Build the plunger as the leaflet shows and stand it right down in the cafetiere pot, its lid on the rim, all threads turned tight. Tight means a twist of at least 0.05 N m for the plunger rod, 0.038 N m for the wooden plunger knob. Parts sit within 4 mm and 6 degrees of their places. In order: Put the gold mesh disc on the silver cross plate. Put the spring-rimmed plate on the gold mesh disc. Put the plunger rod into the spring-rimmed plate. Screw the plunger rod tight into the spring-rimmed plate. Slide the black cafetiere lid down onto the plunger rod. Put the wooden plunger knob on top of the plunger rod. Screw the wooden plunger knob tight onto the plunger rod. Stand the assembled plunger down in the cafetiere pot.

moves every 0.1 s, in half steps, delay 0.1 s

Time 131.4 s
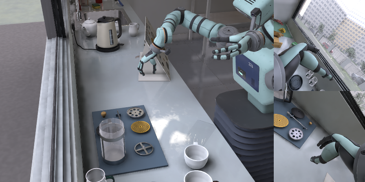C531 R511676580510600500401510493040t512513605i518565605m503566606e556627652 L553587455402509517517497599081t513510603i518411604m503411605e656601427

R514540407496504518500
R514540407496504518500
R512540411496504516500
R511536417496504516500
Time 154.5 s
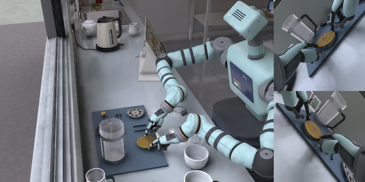C531 R514718517489599491408487462000t528566579i527593602m504534554e533672605 L521717483486599504599514500000t528434579i527404600m505466554e597674423

R499496510 L503500492498500498500i501502501
R501496508i497499500 L503500492i499503502
Ri496499501 Li496503502
Ri496499501
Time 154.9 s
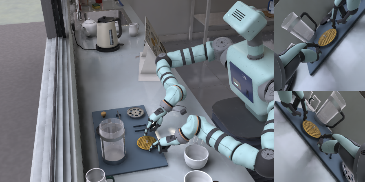C531 R514718519489599491409487462000t528566579i527593601m504534554e533672607 L521718482487599504599513499000t528434579i528406601m505466554e599673422

hold
hold
R501486504 L502486500i499500500
R501474504 L502472500
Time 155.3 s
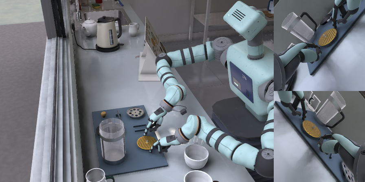C531 R514717519490599491409487462000t528566579i524592602m504534554e533672607 L521718482487599504599513499000t528434579i525408602m505466554e599673422

R501460504 L502460502
R500452512 L501452508
R496460534 L496458530
R488472557 L491472555
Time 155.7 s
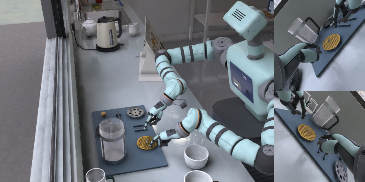C531 R514709521489599491409487462000t528566579i524592602m504534554e532668608 L521709483487599504599513499000t528434579i524407602m505466554e598669422

R486484579e512480576 L484484579e435508546
R482492590 L482492592e428510559
R481496594 L483494597
R481494594 L481494594
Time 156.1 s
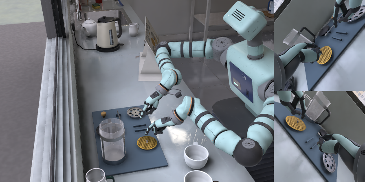C531 R510707539489599491409486462000t528566579i524592602m504534554e535663624 L517707500487599503599513499000t528434579i524407602m505466554e585670431

R481494594 L482494592
R482496592 L484494593
R482496586 L484494587
R484496579 L486496579
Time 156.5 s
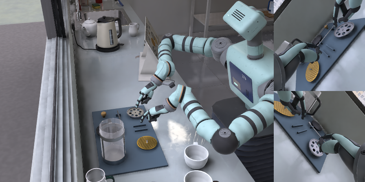C531 R505706559489599491409487462000t528566579i524592602m504534554e544659644 L513706521488599503599512499000t528434579i524407602m505466554e571672448

R487496565 L487496565
R491496551 L491494551
R493496537 L495496536
R497494524 L497496524
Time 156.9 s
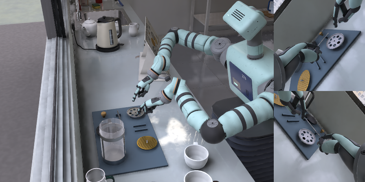C531 R502706573490599491409487462000t528566579i524592602m504534554e553654655 L510706535488599503599512499000t528434579i524407602m505466554e564672462

R499496510
L502496502
R502496498
hold
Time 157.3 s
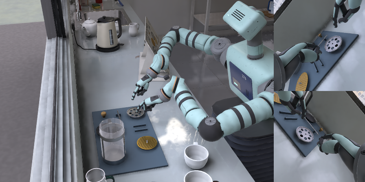C531 R501706576490599491408487462000t528566579i524592602m504534554e555653657 L509706537487599503599513499000t528434579i524407602m505466554e563672465

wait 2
L503498496
R503498496 L503498494
hold
R502496498
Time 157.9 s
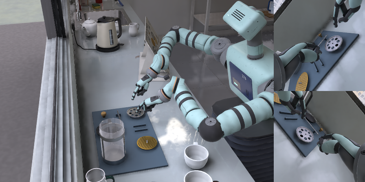C531 R501706575490599491408487462000t528566579i524592602m504534554e555653657 L509706537487599503599513499000t528434579i524407602m505466554e563673465

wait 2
R502506498 L504504501
R504516497e495506495 L504514503
R505524495 L501524504
R503530494 L501530504
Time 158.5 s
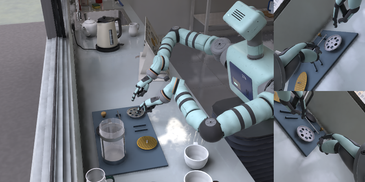C531 R502708575490599491408487462000t528566579i524592602m504534554e555654657 L509708537487599503599513499000t528434579i524407602m505466554e564674465

R503530496 L504528503
R504524497 L504522501
R502518498 L502518498e502506500
R502514498 L502514498
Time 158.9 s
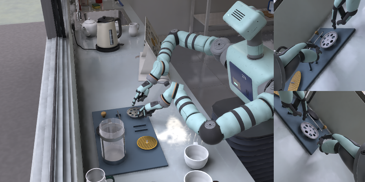C531 R502715574490599491408487462000t528566579i524592602m504534554e554658656 L509714538487599503599513499000t528434579i524407602m505466554e565677466

R503506494 L502506502
R503498490 L501500506
R505496491 L501498506
L501496504
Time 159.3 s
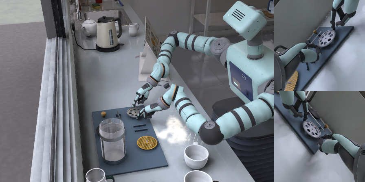C531 R502717574490599491408487462000t528566579i524592602m504534554e553660655 L509717539487599503599513499000t528434579i524408602m505466554e565678467

R503496494 L501496504
R503496494i501501499 L501496504
R503496494 Li502500500
hold
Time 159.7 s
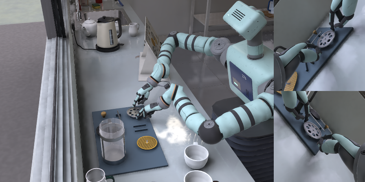C531 R502717573490599491408487462000t528566579i522592602m504534554e553660654 L508717540487599503599513500000t528434579i522408602m505466554e564678468

Ri503502499 Li503499500
Li504499500
Ri504501499
Li505499499
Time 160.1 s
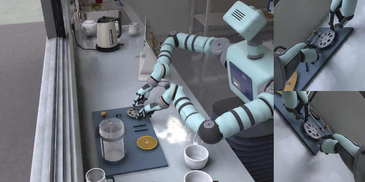C531 R502717573490599491408487462000t528566579i522592602m504534554e553660654 L508717540487599503599513500000t528434579i522408602m505466554e564678468

Ri505501500
R504490497 L504490503i505498499
R504482497 L504482503i505498499
R503474494i505502499 L504474503
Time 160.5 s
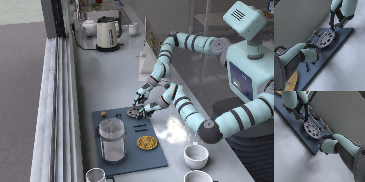C531 R502716573490599491408487463000t528566579i523591602m504534554e553660654 L508716540487599503599513500000t528434579i523408602m505466554e564678468

R503470494 L504470501i506498499
R505470493i506502499 L502468498
R506470489i506502499 L503470496
R506474485 L505474491
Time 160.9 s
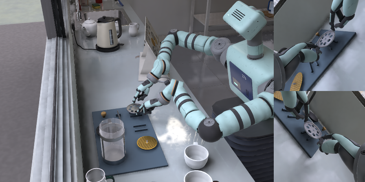C531 R502711572489599491408487463000t528566579i523591602m504534554e553657655 L508710539487599503599513500000t528434579i523408602m505466554e563675467

R505478476 L506478485
R507484463i506503498 L506484473i506498499
R508490453 L507490461
R510492443 L508494453i506498498
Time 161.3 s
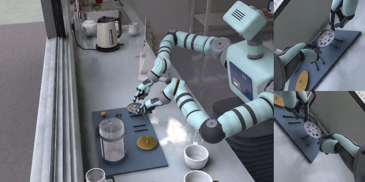C531 R502707567489599491408487463000t528566579i524591602m504534554e550657652 L509707534487599503599513501000t528434579i524408602m505466554e564674463

R512494437 L509496447i506497498e519494450
R512496437 L509494445i506498498
R510496437 L511494445
R510496437e469510445 L509496445
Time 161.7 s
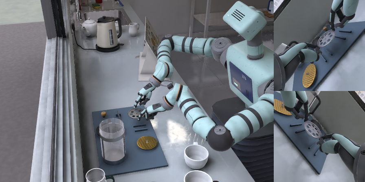C531 R504707555490599491408487463000t528566579i524592602m504534554e544660643 L510707522487599503599513501000t528434579i524408602m505466554e569673453

R512496437i506503499 L509496445
R512494437 L511496445i507498499
R512496437 L509496447
R510496437i507502498 L509496447
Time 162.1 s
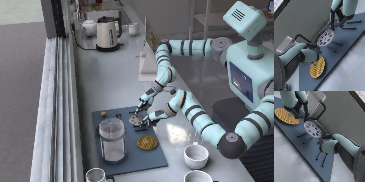C531 R505707542490599491408487463000t528566579i524593602m504534554e538662631 L512707509487599503599513501000t528434579i524408602m505466554e575672442

R510496437i507503498 L509496447
R512496437i507503498 L509496447i506498499
R512496437i507502498 L509496447
R512496441 L509498451
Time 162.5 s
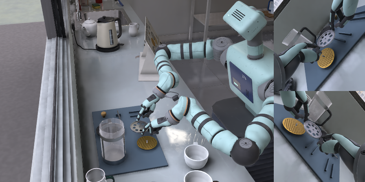C531 R507707529490599491408487463000t528566579i524594602m504534554e534665619 L514707496487599503599513501000t528434579i524408602m505466554e583671433

R511496447i507501499 L508496457
R510496455i507501499 L507496465i506497499
R509496465 L506496473
R508496473 L504496482i506497498
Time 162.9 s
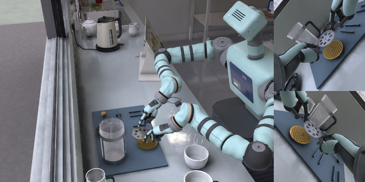C531 R508707519490599491408487463000t528566579i524592602m504534554e532666608 L515707486487599503599513501000t528434579i524408602m505466554e590669426

R507496481 L505496493i506496498
L504496501
Ri506502499 Li507497498
L501496506i507497498
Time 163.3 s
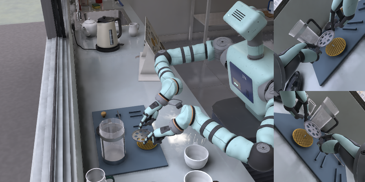C531 R508707516489599491408487463000t528566579i524591602m504534554e532666604 L515707483487599503599513501000t528434579i524406602m505466554e593668424

hold
L503496506i507498498
R508498497i506503499 L507498507i507498498
R512502498 L511502508i507499499
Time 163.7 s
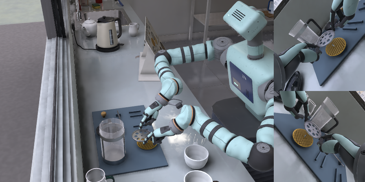C531 R509707516489599491408487463000t528566579i524591602m504534554e532666604 L515707483487599503599513501000t528434579i524405601m505466554e593668424

R518506498i506504498e500500498 L517506508i506501499
R522508499 L521510511i506502500
R522508501 L519510511
R522508501i506504498 L517510508i506500500
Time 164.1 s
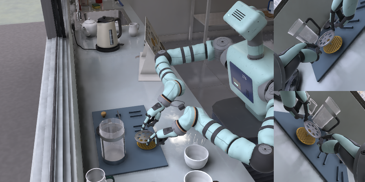C531 R512710517489599491408487463000t528566579i524592602m504534554e532667604 L519709483487599503599513501000t528434579i524408602m505466554e595669424

R516508498 L513508508
R510506497 L509506507i507499499
R506506499 L505506507
R506506499 L503504506i507497498
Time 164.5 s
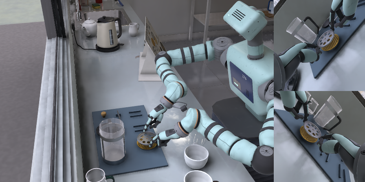C531 R514712517489599491408487463000t528566579i524593602m504534554e532668604 L521712483487599503599513501000t528434579i524410603m505466554e596671423

hold
hold
R504496497
Li505497499
L501496508
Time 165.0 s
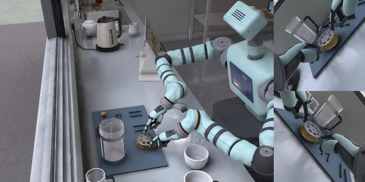C531 R514713517489599491408487463000t528566579i524594602m504534554e533669604 L521713483487599503599513501000t528434579i525410602m505466554e596671423

R504498499 L501498508i505496498e494496501
R506502499 L503500508i505495498
R506502499i505501499 L503502508
R504502497 L503502506
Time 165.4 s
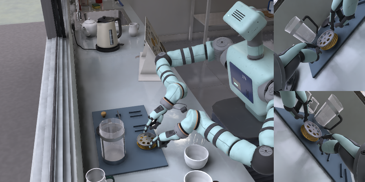C531 R514713517489599491408487463000t528566579i524594602m504534554e532670604 L521713484487599503599513501000t528434579i524408602m505466554e596671423

R504502497 L501500506i506497498
Ri504500499 L501498506i505497498
R504500501 L501498506
L503498506i505498499
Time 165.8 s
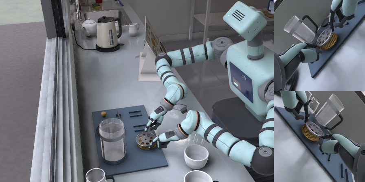C531 R514714517489599491408487463000t528566579i525593602m504534554e533670604 L521714484487599503599513501000t528434579i525406601m505466554e596671423

Ri503500499
Ri499500500 Li498502501
Ri496499501 Li495503501
hold
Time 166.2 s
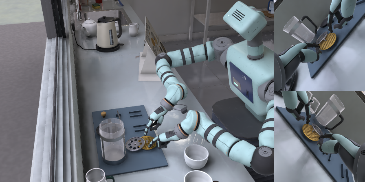C531 R514715517489599491408487462000t528566579i528593601m504534554e533670604 L521714484487599504599513500000t528434579i528405601m505466554e596671423

Li498502501
hold
L502496502
R501496504 L499496504
hold
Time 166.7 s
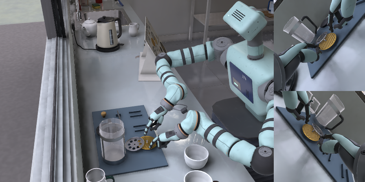C531 R514714517489599491409487462000t528566579i525592602m504534554e533670604 L521714484487599504599513499000t528434579i525408602m505466554e596671423

R502498502
hold
hold
R501494506 L504494497
R498492514 L503494490
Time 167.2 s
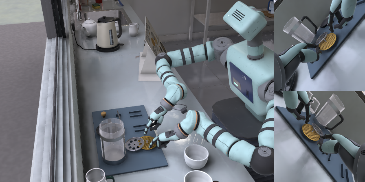C531 R514715517489599491409487462000t528566579i525592602m504534554e533670605 L521714484487599504599513499000t528434579i525408602m505466554e596671424

R490492513503500494500 L492492485503502494500
R479490507504502488500 L480490483504506488500
R470488500502504488500 L466490485502508486500
R464490495502506488500 L455492488502508486500
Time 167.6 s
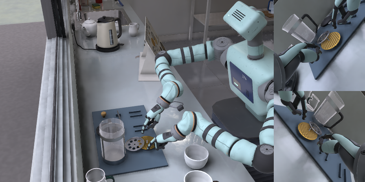C531 R511713519495600493408493463000t528566579i525592602m504534554e532669606 L518713481493600505600507496000t528434579i525408602m505466554e596669423

R463492493502508486500 L451492489502508488500
R465492493500508488500 L453492492501508490500
R474498495499506494500 L466496496501504494500
R486506496 L482504500498502498500
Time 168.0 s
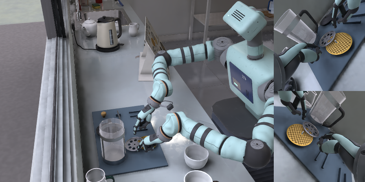C531 R503712517504600494405502468000t528566579i525592602m504534554e532667603 L507712479503600507600498491000t528434579i525408602m505466554e589667427

R496510499 L494510503
R500512500 L500512502500500502500
L502506502
R504500501
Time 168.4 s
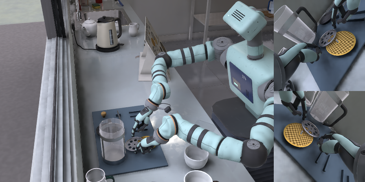C531 R501715516504600494405502468000t528566579i525592602m504534554e532668602 L506715479503600507599497490000t528434579i525408602m505466554e587668429

hold
hold
R504496497500506500500 L498498502500506500500
R509496493500512500500 L496498499500512500500
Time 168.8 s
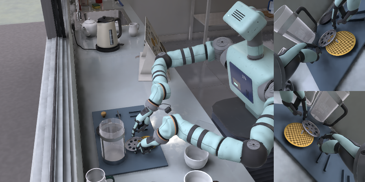C531 R502715516504600493405502469000t528566579i525592602m504534554e532668602 L505715479503600507599498489000t528434579i525408602m505466554e587669429

R509496491500510500500 L498496502500510500500
R507496491500506500500 L497496506
R505498495 L499496508500502500500
R502498498 L501496506
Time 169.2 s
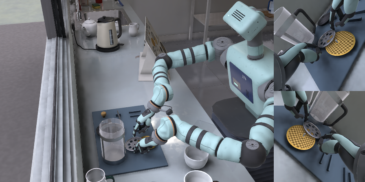C531 R503715514504600493403502475000t528566579i524592602m504534554e532668598 L504715479504600506599497483000t528434579i524408602m505466554e587669429

R502496498 L503496506
R503496496 L503496506
L501496506
Li502499499
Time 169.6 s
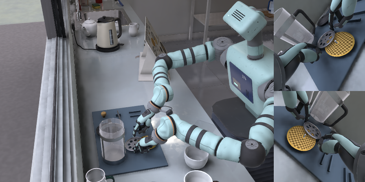C531 R503715513504600493403502476000t528566579i522591602m504534554e532668597 L504715480504600506599497483000t528434579i522409602m505466554e586669429

R502492500500500500500 L501490504500500500500
R502484498500502500500 L503484504500498502500i503498499
R504478499499500504500i503501500 L503480504499500506500
R506476499499498510500 L504476503499500508500i504499499
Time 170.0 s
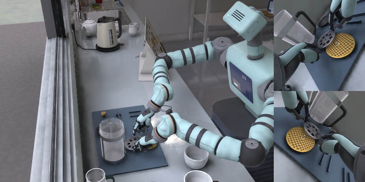C531 R503714513503600493403502477000t528566579i522591602m504534554e532667597 L504714480502600506599499485000t528434579i522408602m505466554e586668429

R508478501500500512500i504501500 L507478505499502510500i504499499
R512482502501500510500i504502500e498488500 L511482506499502510500
R520488503499498510500i505502499 L521488507501502510500
R530494504499498510500 L531494508501502510500i504498500
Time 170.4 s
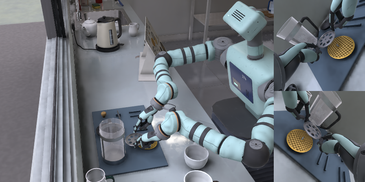C531 R504710513495600493403494478000t528566579i523592603m504534554e532665597 L506710480495600505599506485000t528434579i523408602m505466554e588667428

R538498503501498510500i505503498 L537500509499502510500
R542500504501498510500i505502499 L539500509499502510500i505499500
R540500503499498510500i505502499 L539502509501502510500
R536502503499498510500 L535502509501502510500
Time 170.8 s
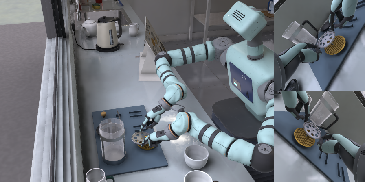C531 R512710515487599493404486478000t528566579i523592602m504534554e532666598 L513710481487599505598514485000t528434579i523408602m505466554e594669424

R528504502 L527502508
R518504500 L517504508i505498499
R510504501 L509506507
R504504501i506502498 L505506507i506498499
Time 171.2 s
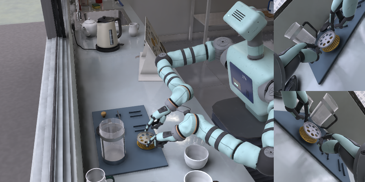C531 R516712515484598492404483478000t528566579i523592602m504534554e532668597 L517712482484599505597517485000t528434579i523408602m505466554e599670421

R504502501 L503504506
Li506498498
Li506497498
R502496498 Li506497498
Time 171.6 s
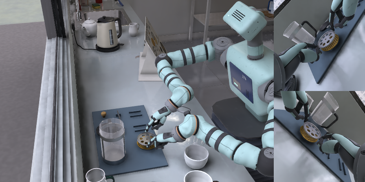C531 R516713515484598492404483478000t528566579i524592602m504534554e532668598 L518713482484599505597517485000t528434579i524409602m505466554e599671422

hold
R502498498
R502500498 L501498506
R502500498i506502499 L501500506
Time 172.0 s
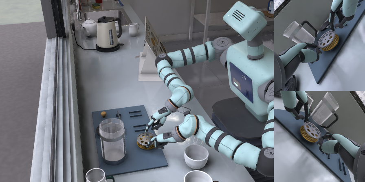C531 R516713515484598492404483478000t528566579i524592602m504534554e532668597 L518713482484599505598517485000t528434579i524408602m505466554e599671422

R502500498 L503502506i507498499
R504502499 L503502506
L503502506
R504500499i506501500
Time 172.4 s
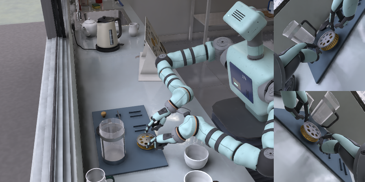C531 R516714515484598492404483478000t528566579i524592602m504534554e532669597 L517714481484599505597517485000t528434579i524407602m505466554e599672422

hold
hold
Ri507502499
hold
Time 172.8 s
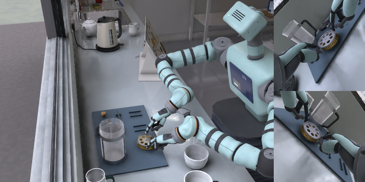C531 R516714515484598492404483478000t528566579i524591603m504534554e532669597 L517714481484599505598517485000t528434579i524407602m505466554e599672422

Ri507503498 Li506499499
R502498498 L503498506
R502502498 L503504506
R504506499i507504498 L501508508
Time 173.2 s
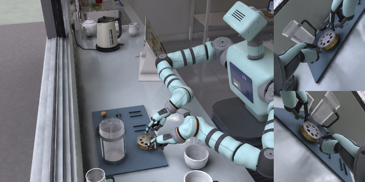C531 R516715515484598493404483478000t528566579i524591602m504534554e532669597 L518714481484599505598517486000t528434579i524408602m505466554e599672422

R504508499 L501508508
R504508499 L503508506
R504504503 L504504503
R503498506i507503498 L502500500
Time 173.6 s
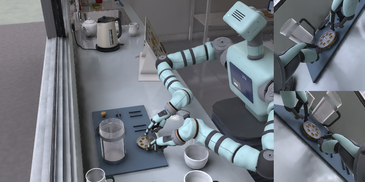C531 R516717515484598493404483478000t528566579i525593602m504534554e533671597 L517717481484599505597517485000t528434579i524408602m505466554e599674422

R503496508 L501498496i506498498
R501496510i504503498 L503496494
R501498510i504501499 L503496494
R503498508i500500499 L503498494i503499499
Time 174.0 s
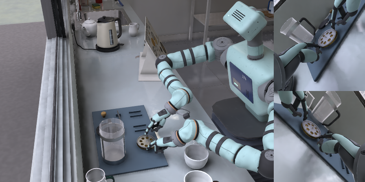C531 R516717517484598492404483477000t528566579i530596600m504534554e533671599 L518717480484599506597517484000t528434579i529407601m505466554e600673421

R503496506i496498501 Li497500501
Ri494497502 Li495501502
Li494501502
Ri497498501
